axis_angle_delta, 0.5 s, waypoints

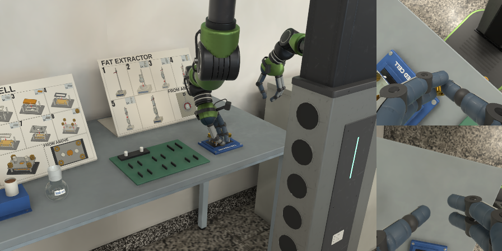R 389 -290 142, 0 0 -100, -95 -32 0, 20, tips 0 -19 146, 12 18 146, -12 18 146. L 299 10 67, -24 -43 -87, -64 74 -19, 0, tips 0 11 144, 12 2 145, -12 -9 148. Base. Camera -678 854 681, 75 -53 -40, -57 -82 2

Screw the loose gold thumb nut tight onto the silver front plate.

right position: 0.0 0.0 0.0; rotation: -1.00 -0.05 -0.01 0.1; gripper: 2.0; thumb: 0.0 0.0 0.0; index: 0.0 0.1 0.0; middle: 0.0 0.0 0.0
left position: -1.3 0.6 -1.9; rotation: -0.35 0.02 0.94 53.7; thumb: 0.0 -0.6 -0.2; index: 0.0 0.2 -0.1; middle: 0.0 0.8 -0.3
base: 0.0 0.0 0.0
